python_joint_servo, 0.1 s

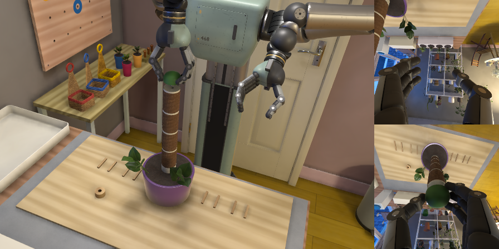R joints 138 2 -120 70 -71 46 54, 607 0 467, 19 7 -98, -25 97 2, 44, tips 0 -29 144, 23 25 146, 0 33 147, -23 22 145. L joints 137 62 -115 137 -65 -22 65, 563 239 406, 80 -9 -60, 11 99 0, 65, tips 0 42 145, 23 -41 147, 0 -41 147, -23 -40 146. Torso joints 788. Base. Camera 1365 311 901, -77 -26 -59, -36 93 6
right.servo_j([2.408, 0.028, -2.098, 1.230, -1.243, 0.800, 0.943])
right.gripper.move(0.044)
right.move_thumb(0.000, -0.029, 0.144)
right.move_index(0.023, 0.025, 0.146)
right.move_middle(0.000, 0.033, 0.147)
right.move_ring(-0.023, 0.022, 0.145)
left.servo_j([2.394, 1.077, -2.013, 2.392, -1.132, -0.392, 1.142])
left.gripper.move(0.065)
left.move_thumb(0.000, 0.042, 0.145)
left.move_index(0.023, -0.041, 0.147)
left.move_middle(0.000, -0.041, 0.147)
left.move_ring(-0.023, -0.040, 0.146)
torso.move(0.788)
base.move(0.000, 0.000, 0.000)

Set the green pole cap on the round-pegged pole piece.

right.servo_j([2.400, 0.036, -2.091, 1.244, -1.238, 0.784, 0.952])
right.gripper.move(0.029)
right.move_thumb(0.000, -0.006, 0.137)
right.move_index(0.023, 0.014, 0.143)
right.move_middle(0.000, 0.011, 0.141)
right.move_ring(-0.023, 0.015, 0.143)
left.gripper.move(0.066)
left.move_index(0.023, -0.042, 0.146)
left.move_ring(-0.023, -0.041, 0.146)
